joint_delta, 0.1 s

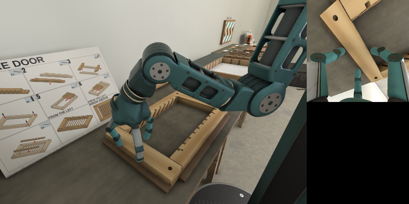R joints -18 5 113 -13 -81 -162, 446 93 50, -1 -1 -100, -100 4 1, 75, tips 0 -46 153, 39 23 153, -40 23 153. Torso joints 710. Base. Camera 337 394 357, 15 -86 -48, -99 -16 -2

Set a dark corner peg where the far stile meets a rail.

R556520538503455490478t500512500i489494500m510494500 B500500500
